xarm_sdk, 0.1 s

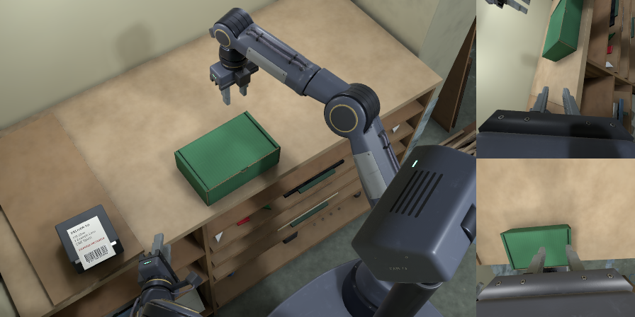R 616 -124 197, 0 0 -100, 0 -100 0, 40. L 421 221 91, 79 -50 -36, -46 -10 -88, 28. Base. Camera -108 377 1239, 45 -32 -83, -58 -81 -1
right.set_servo_cartesian([615.9, -124.0, 196.8, 179.8, 0.0, 0.2])
right.set_gripper_position(309)
left.set_servo_cartesian([421.4, 220.9, 91.3, -111.9, -17.9, -115.4])
left.set_gripper_position(216)
base.move(0.0, 0.0, 0.0)

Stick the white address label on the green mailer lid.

right.set_servo_cartesian([615.9, -124.0, 196.7, 179.9, 0.1, 0.2])
left.set_servo_cartesian([438.6, 272.2, 94.9, -103.0, -12.0, -109.7])
